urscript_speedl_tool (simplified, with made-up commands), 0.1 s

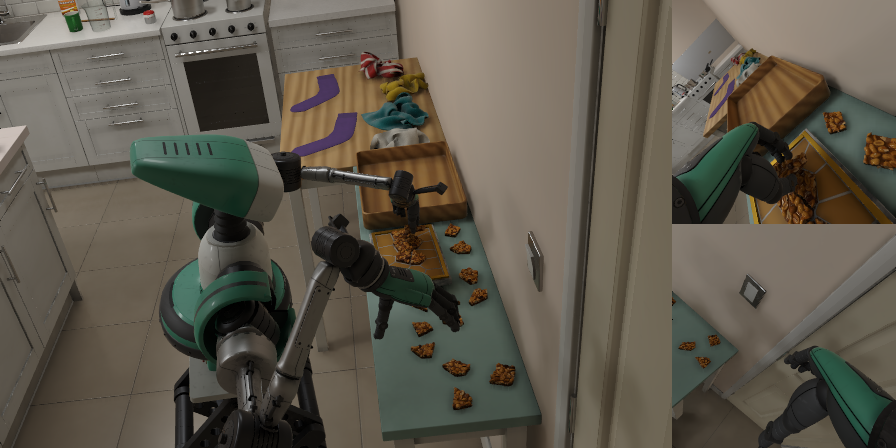R 29 808 919, 3 100 0, 98 -3 17, 96, tips 15 -12 123, 21 106 124, 4 106 125, -13 107 122, -28 104 102. L 75 1161 1734, 1 100 1, -10 1 -99, 22, tips 15 -28 124, 23 -63 125, 6 -66 125, -10 -41 61, -21 -39 56. Base. Camera 1229, -7 54 84, 99 12 0

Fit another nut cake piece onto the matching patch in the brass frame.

right: speedl(in_tool([0.000, 0.000, 0.000, 0.00, 0.00, 0.00]), a=5)
right: rq_move(0)
right: set_thumb([0.000, 0.000, 0.000])
right: set_index([0.000, 0.000, 0.000])
right: set_middle([0.000, 0.000, 0.000])
right: set_ring([0.000, 0.000, 0.000])
right: set_little([0.000, 0.000, 0.000])
left: speedl(in_tool([0.042, -0.081, 0.027, 0.00, -0.01, -0.92]), a=5)
left: rq_move(236)
left: set_thumb([0.000, 0.000, 0.000])
left: set_index([0.000, 0.000, 0.000])
left: set_middle([0.000, 0.000, 0.000])
left: set_ring([0.000, 0.000, 0.000])
left: set_little([0.000, 0.000, 0.000])
set_base([0.000, 0.000, 0.00])
